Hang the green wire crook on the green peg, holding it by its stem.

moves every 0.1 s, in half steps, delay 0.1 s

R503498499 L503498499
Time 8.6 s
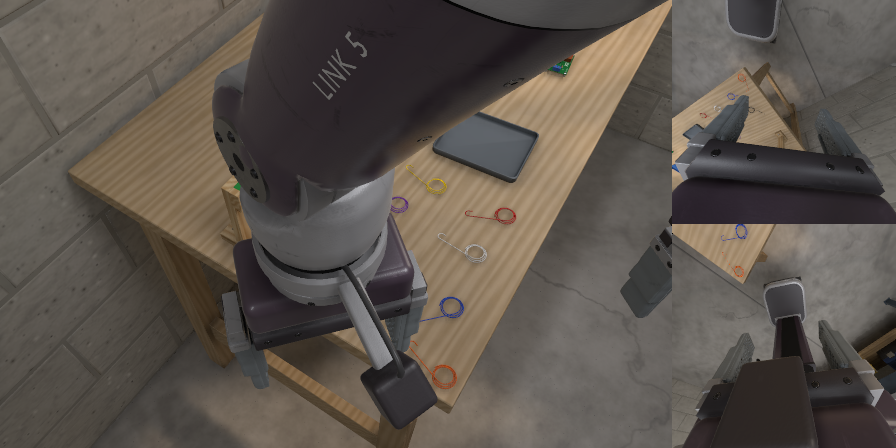C554 R571606315500600500597500524094e601492290 L495598297501600499403500475094e521487263

B505500500
B517500500
B528500500
B532500500
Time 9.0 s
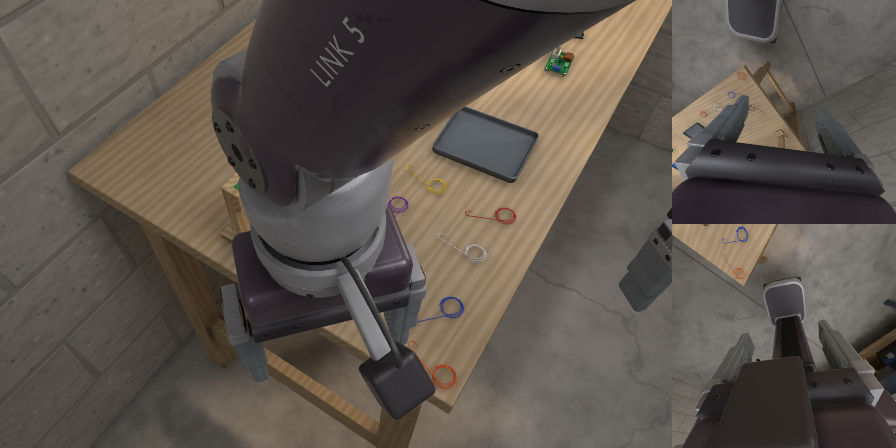C554 R571606317499600501597500524094e600492293 L494598299501600500403501475094e520487265

R497504514 B525500500
hold
hold
hold
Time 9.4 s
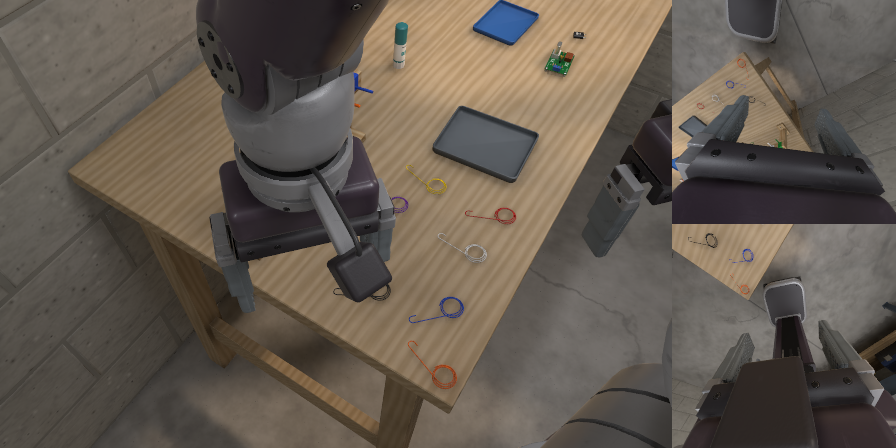C554 R567607330500600499597500524094e598492302 L491599312501600498403501475094e518487275

hold
hold
L497504516
hold
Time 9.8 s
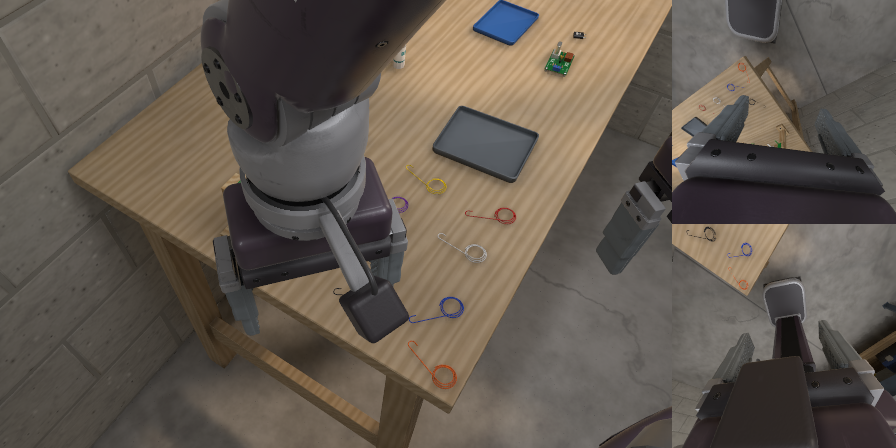C554 R568606326500600501597500524094e598492302 L492598308501600500403501475094e518487274

hold
hold
hold
L504504506498508504500
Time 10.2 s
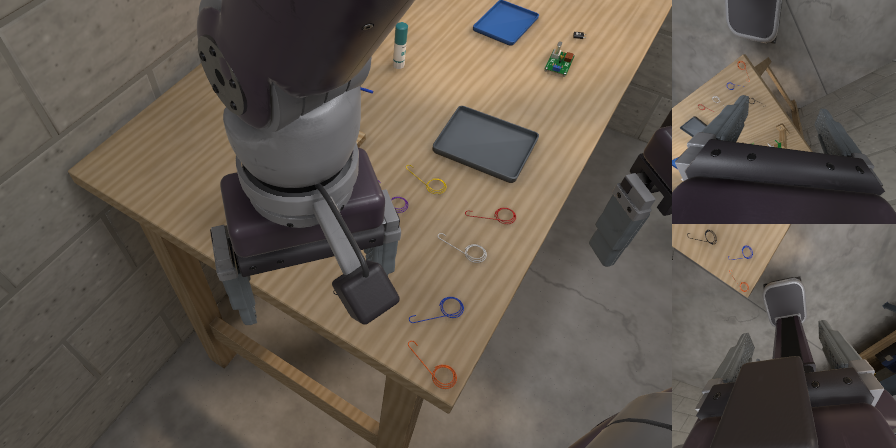C554 R568606327500600500597500524094e598492302 L492598309501600499403501475094e518487275

L502516523494516508500
L502528541489526513500
L501536556487536518490
L503546571484548523500
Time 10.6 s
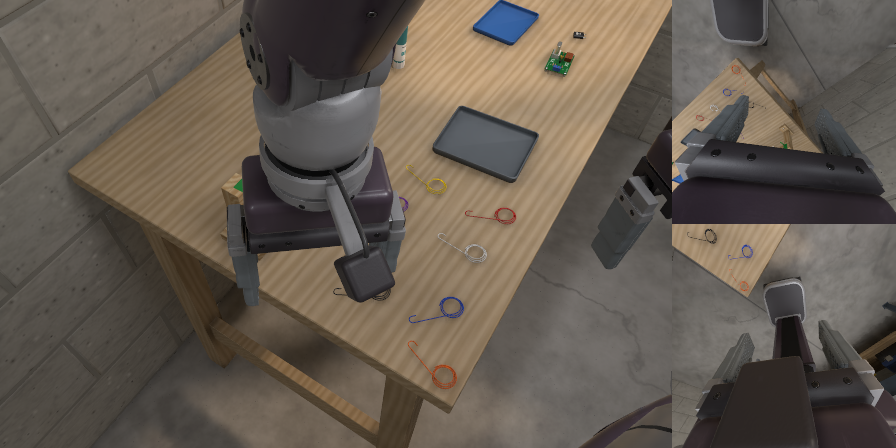C554 R568606327500600500597500524094e598492302 L492603315493600494401493490094e517489281

L504554582481558529487
L505562594480564532500
L503566602479568534488
L503566606479570534500
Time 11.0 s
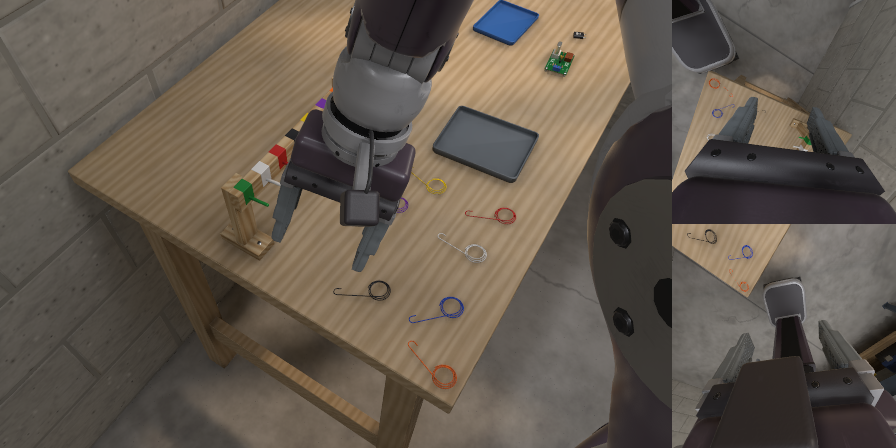C554 R568606327500600500597500524094e598492302 L492615333468594487410474534059e518500302

L503564606479572534487
L503564606478572536500
L504564609480572537487
L506562610480572537500
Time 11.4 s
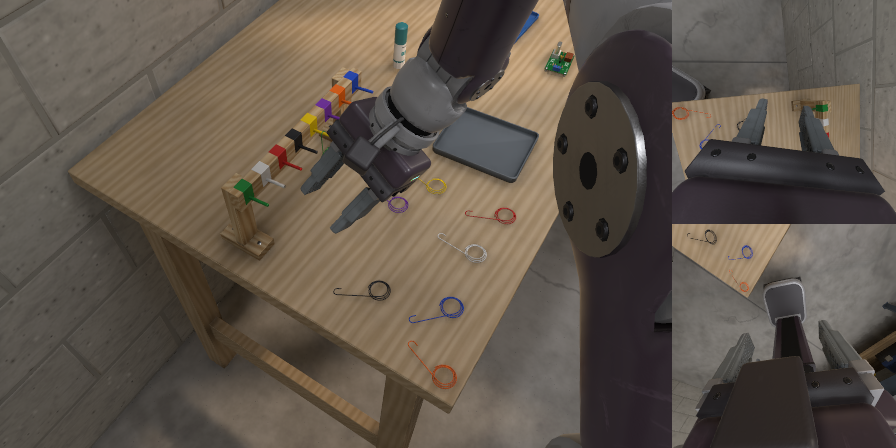C554 R568606327500600500597500524094e598492302 L492629356441581495447466578034e526520323

L505562612478572536491
L507564613478572536500
L509564614479572534500
L510560607480570532500
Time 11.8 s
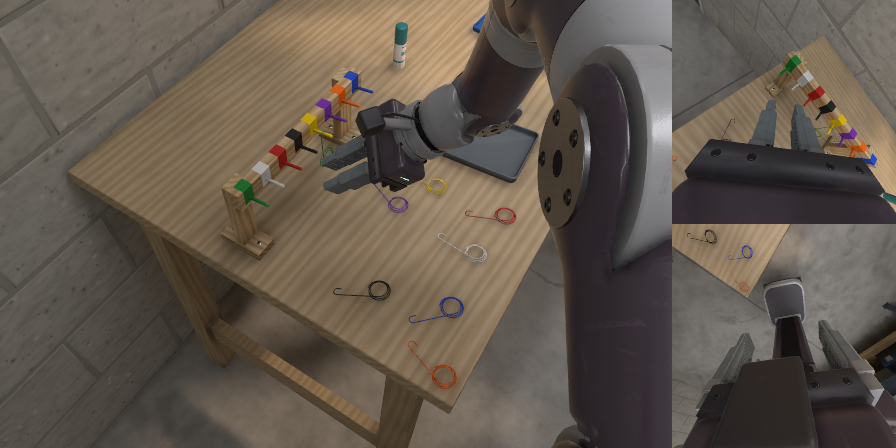C554 R568606327500600500597500524094e598492302 L494643380426565517500476597024e534544334

L509554600482566531500
L508546584485556526500
L508538566488546521500
L506524547492534516500
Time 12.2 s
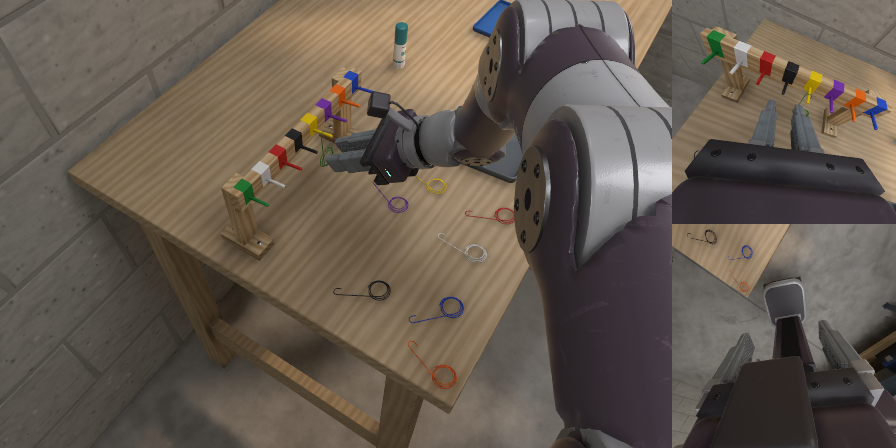C554 R568606327500600500597500524094e598492302 L496655401426554540544494589024e536565337

L503514530495522511500
L501506516497512505500
hold
hold
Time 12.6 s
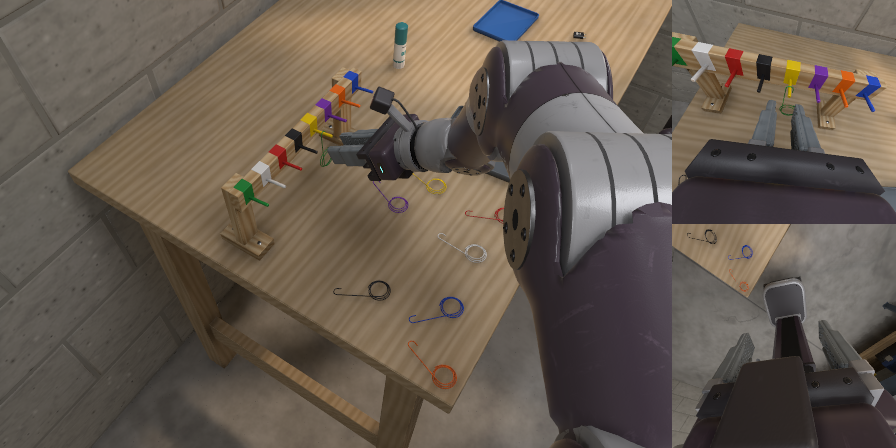C554 R568606327500600500597500524094e598492302 L496658406428550548556501583024e535573337

hold
hold
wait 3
L495504502
L487510505
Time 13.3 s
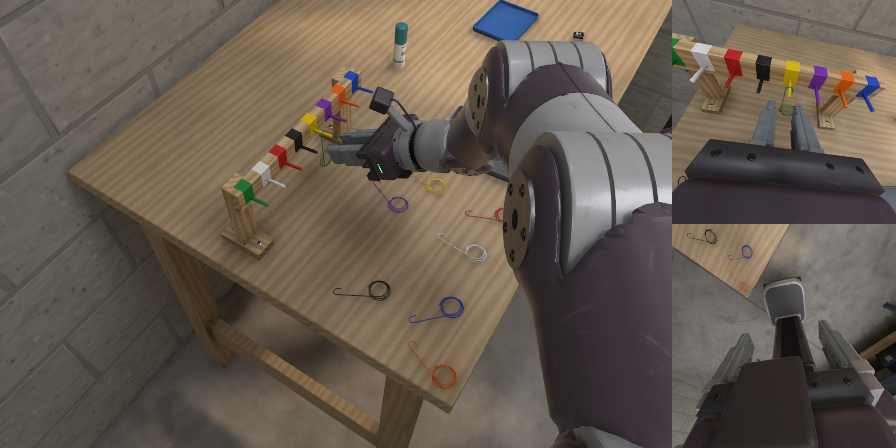C554 R568606327500600500597500524094e598492302 L496658407429550548556500583024e535573337

L478518509
L473520514
L476518513
L484512510
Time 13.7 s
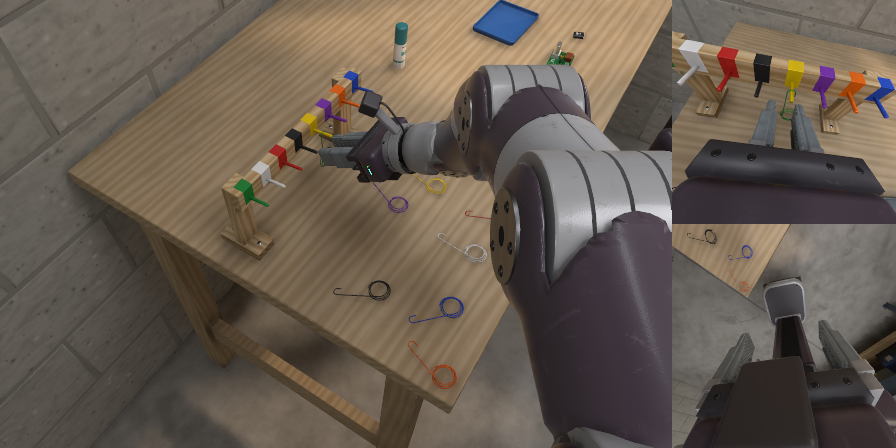C554 R568606327500600500597500524094e598492302 L492661409428550548556501583024e532580336

L491504505
hold
hold
L501498498502500501497
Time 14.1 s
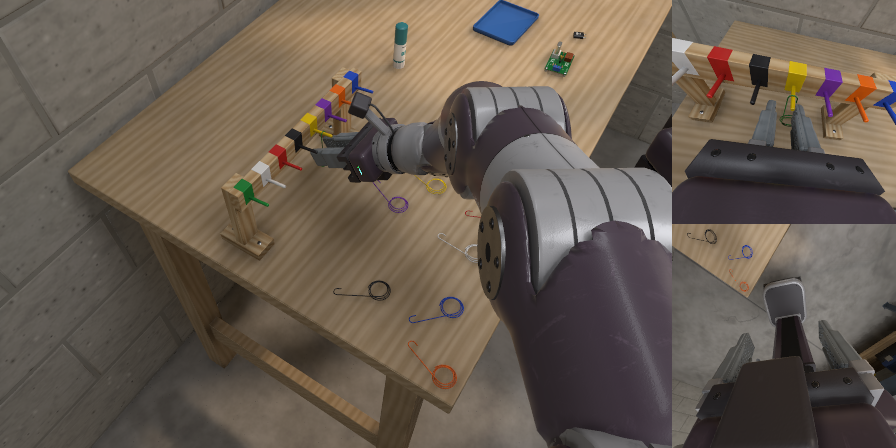C554 R568606327500600500597500524094e598492302 L489663411428550548556501583024e531583336

L501498498502500501496
hold
L502496496500500500497
hold
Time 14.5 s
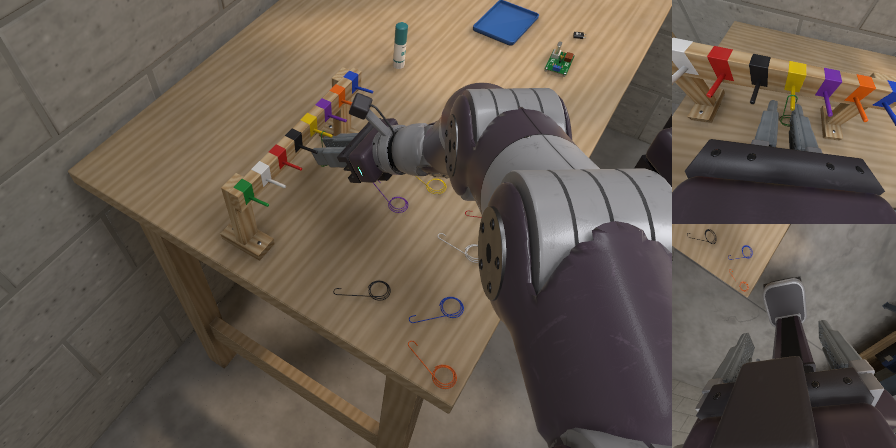C554 R568606327500600500597500524094e598492302 L490663411428550549556500583020e531584335

L501498498500500500497
hold
L499498497500500500497
hold
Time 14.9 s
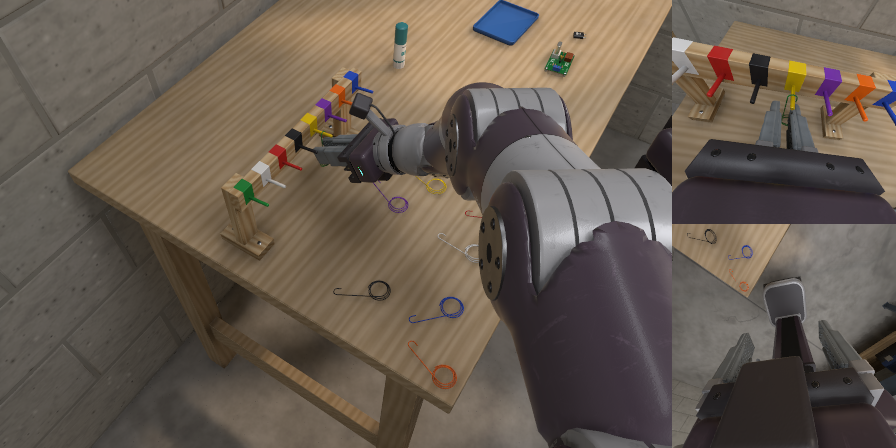C554 R568606327500600500597500524094e598492302 L490663411428550549556500583014e531583335

L501496498500500500497
hold
L501498498500500500497
hold
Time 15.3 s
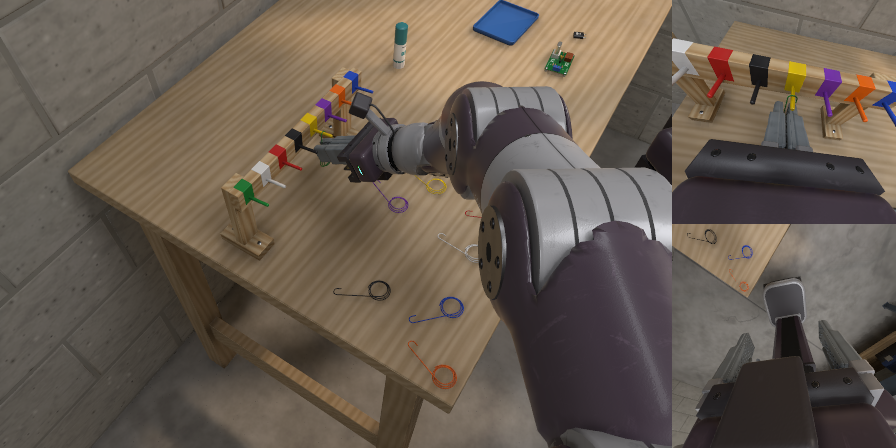C554 R568606327500600500597500524094e598492302 L490663411428550548556500583006e531583336

hold
hold
hold
L509494491
L519492485
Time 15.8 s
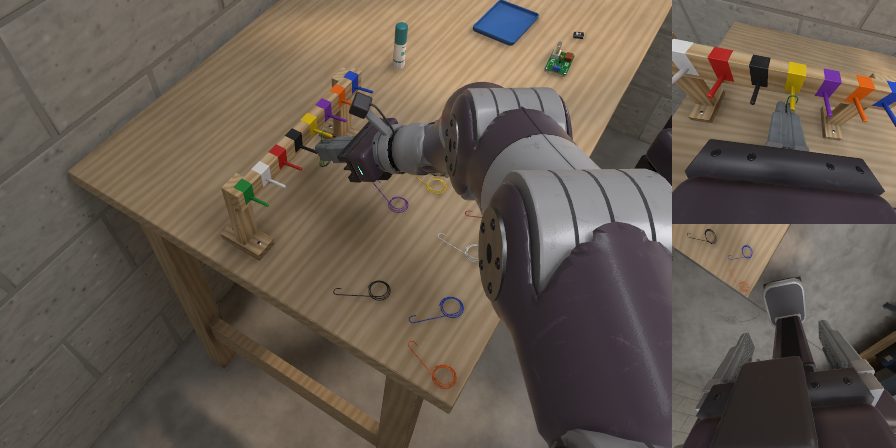C554 R568606327500600500597500524094e598492302 L490663410428550548556500583001e531583335

L529490477
L533490469
L519492465
L500494460
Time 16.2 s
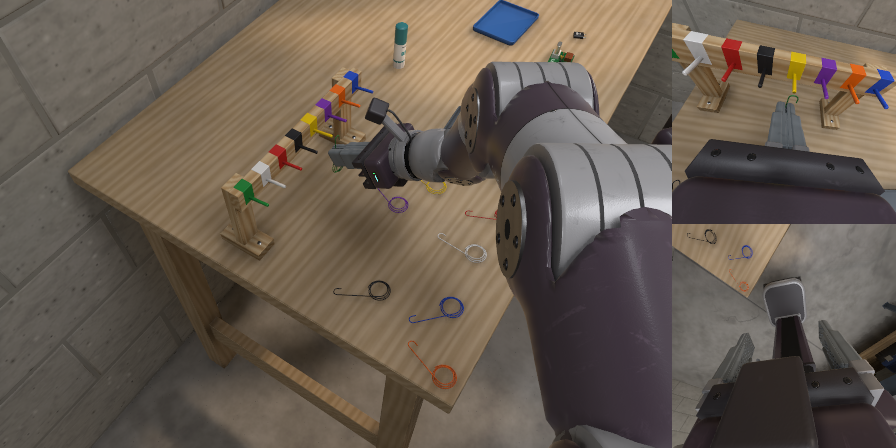C554 R568606327500600500597500524094e598492302 L495662405429550549557500582001e534578336

L482498451
L467498441
L453498428
L448498421
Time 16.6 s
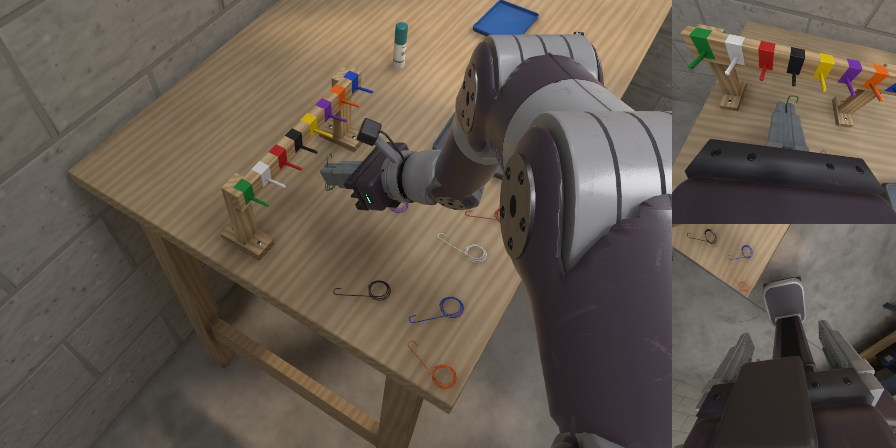C554 R568606327500600500597500524094e598492302 L491661395429550549557500582001e532571336

L448498419
L450498424
L458498435e464494469
Re496496503 L466500447e473500460
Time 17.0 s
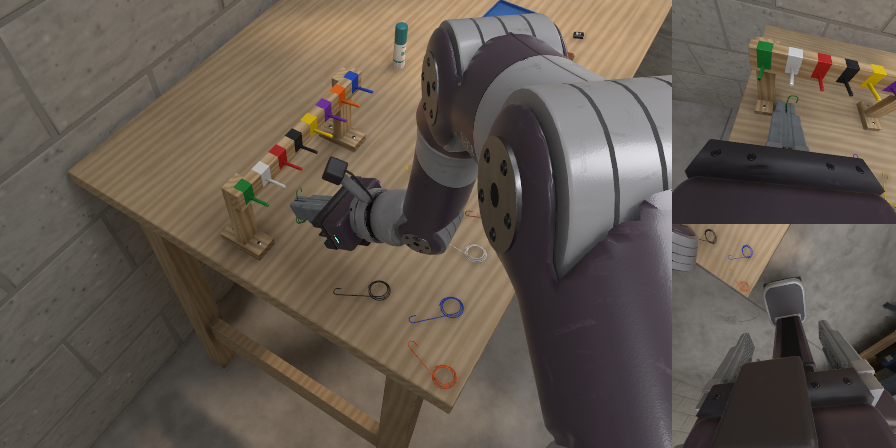C554 R568606327500600500597500524094e598492302 L480661379429550549557500582001e524566333

L475498465e481502471
L480500481e485502486
L482498496
L483502503
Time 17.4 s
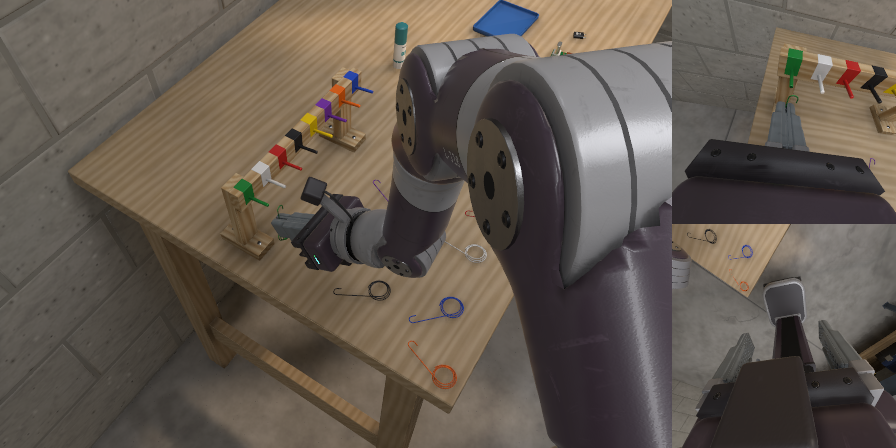C554 R568606327500600500597500524094e597491302 L474661373429550549557500582001e519566327

L489500504
hold
hold
hold
hold
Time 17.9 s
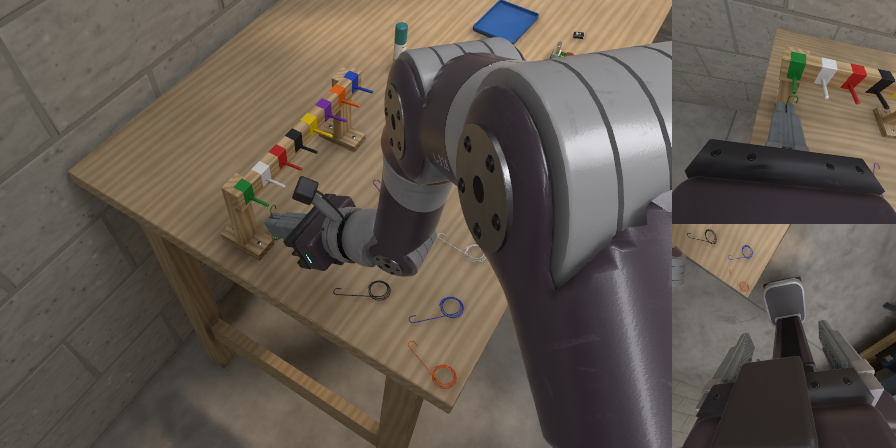C554 R568606327500600500597500524094e597491302 L472662374429550549556500583001e517566327

hold
L501498498
hold
L498498499
L494498504
L489498508
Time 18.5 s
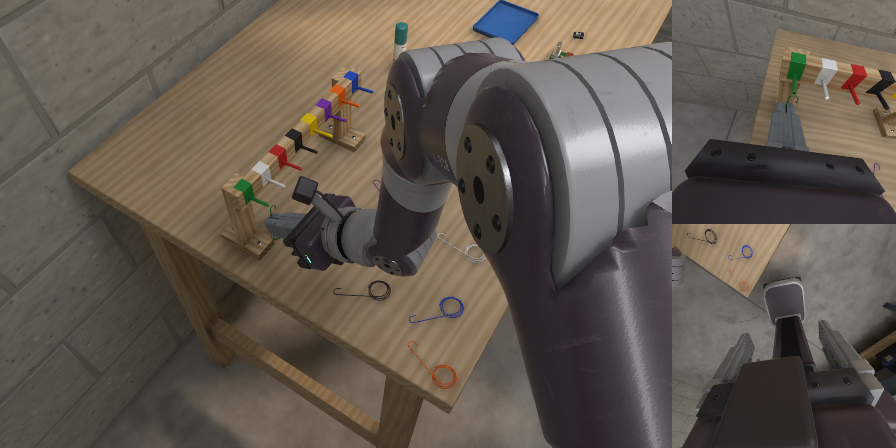C554 R568606327500600500597500524094e597491302 L472662374428550549556500583001e517566327

L486500511
L483502512
L481502511
L485500508
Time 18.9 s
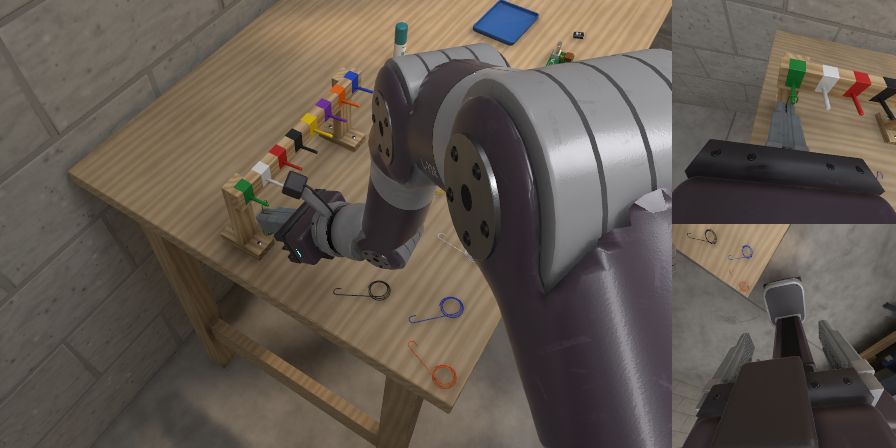C554 R568606327500600500597500524094e597491302 L468662377428550549556500583001e515568327

L488502505
L493500505
hold
hold
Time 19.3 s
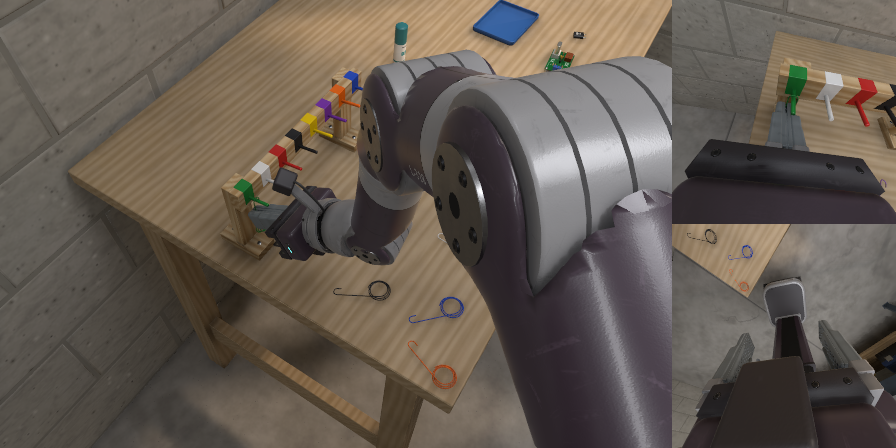C554 R568606327500600500597500524094e597491302 L466663378428550549556500583001e513569327

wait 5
L504498497
hold
hold
hold
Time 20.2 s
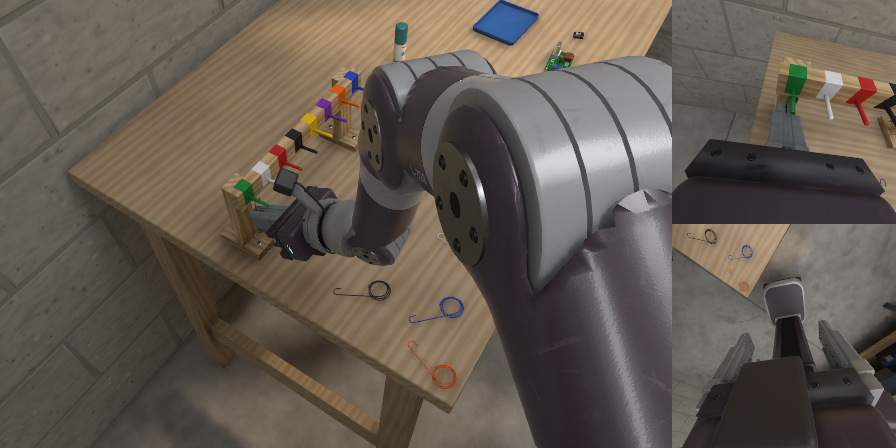C554 R568606327500600500597500524094e597491302 L466663378428550549556500583001e513569327

L501498498500500500506
hold
hold
hold
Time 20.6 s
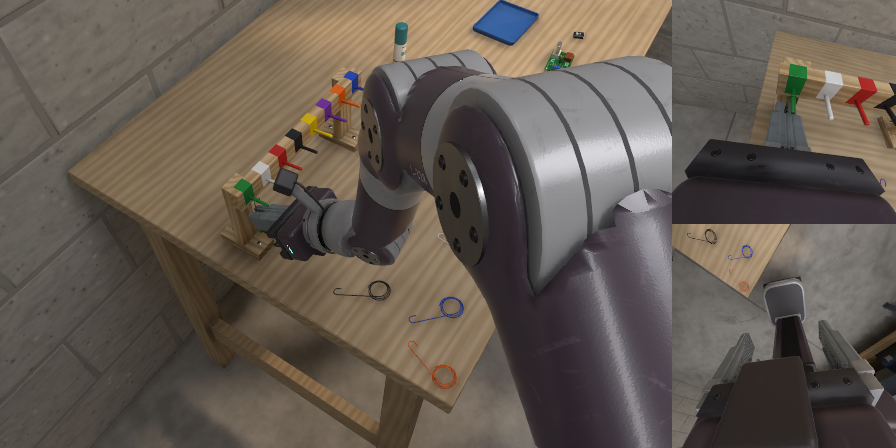C554 R568606327500600500597500524094e597491302 L466663378429550549556500583003e513569327

hold
hold
L501498498500500500506
hold
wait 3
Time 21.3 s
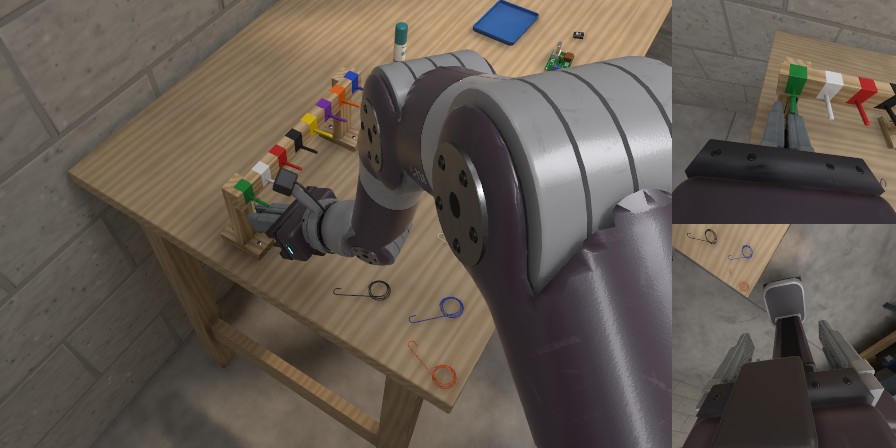C554 R568606327500600500597500524094e597491302 L466663378429550549556500583008e513569327

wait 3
L509492495
L516486490
L524482483
L531478477
L539472475
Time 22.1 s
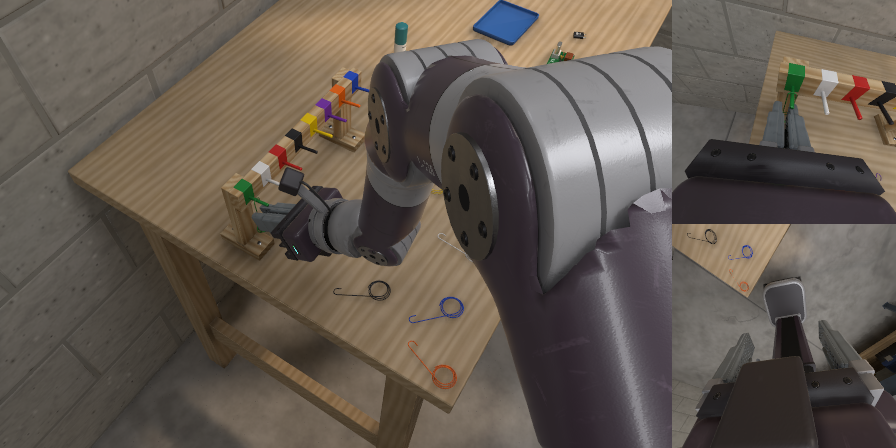C554 R568606327500600500597500524094e597491302 L469661376429550549557500582008e515566327

L544468470500500500508
Re501500498 L547466467e537468474
Re501502498 L546466469500498500520e540472459
L540470473e534478463
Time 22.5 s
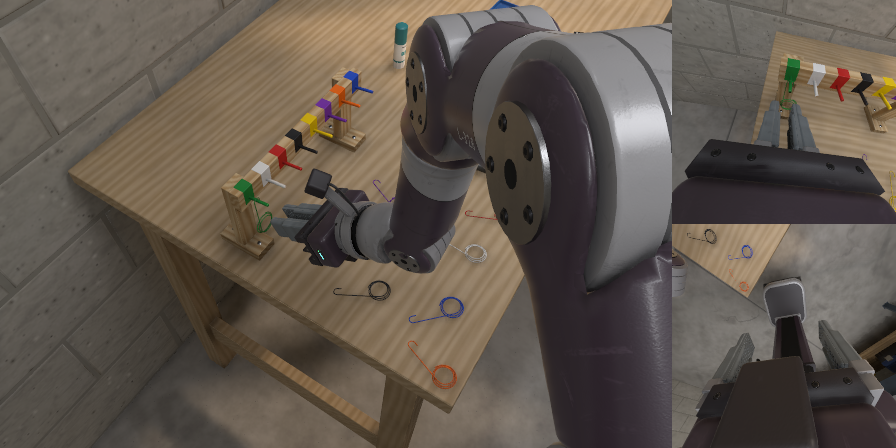C554 R568606327500600500597500524094e597491302 L478655370429550549557500582016e521559325

Re500500500 L534476477500500500520e527480473
L524482483e520488478
L517488488
hold
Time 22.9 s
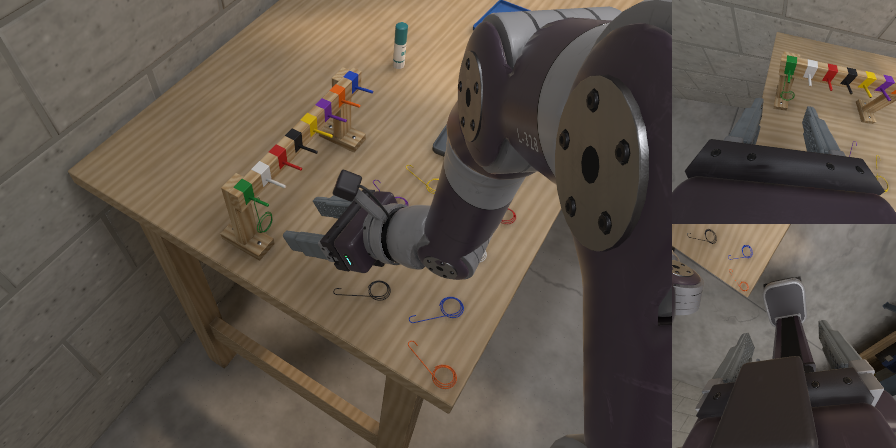C554 R568606327500600500597500524094e597491302 L485650365429550549557500582057e527554318

hold
L501498498
hold
hold
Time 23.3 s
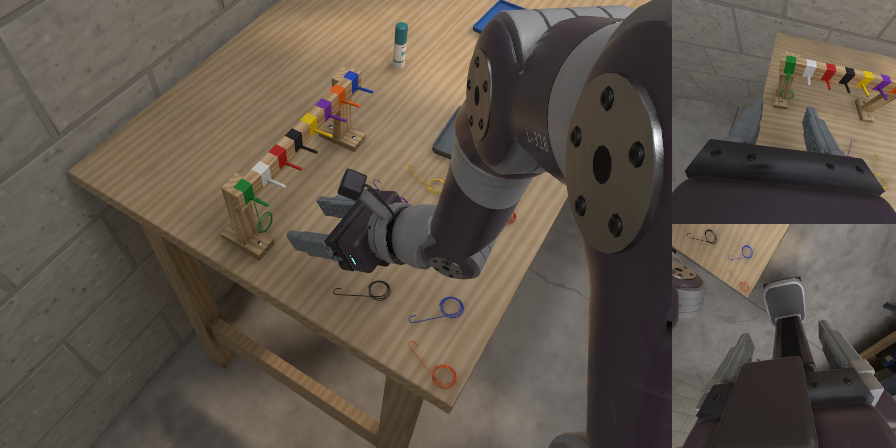C554 R568606327500600500597500524094e597491302 L486649365429551549557500582057e528554317

hold
hold
hold
hold
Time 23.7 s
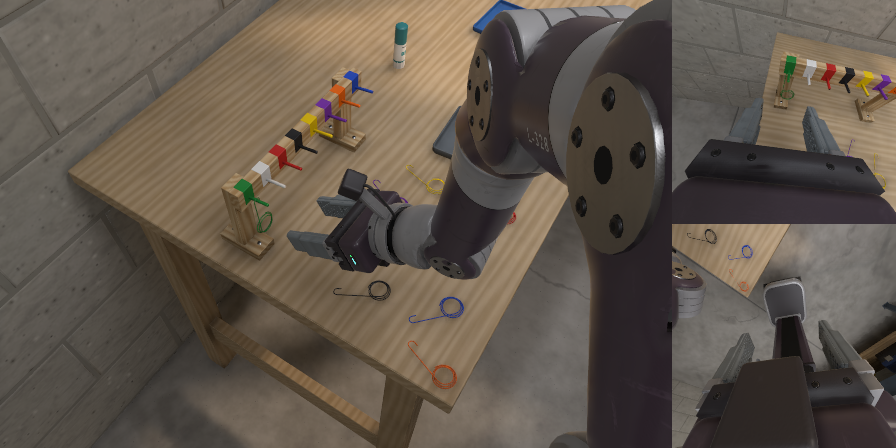C554 R568606327500600500597500524094e597491302 L486649365429551549557500582057e528554317

hold
hold
hold
hold
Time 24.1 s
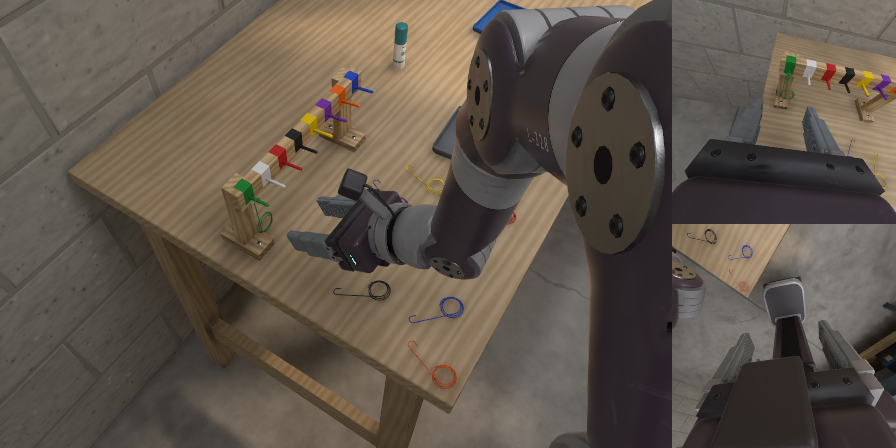C554 R568606327500600500597500524094e597491302 L486649365429551549557500582057e528554317

done
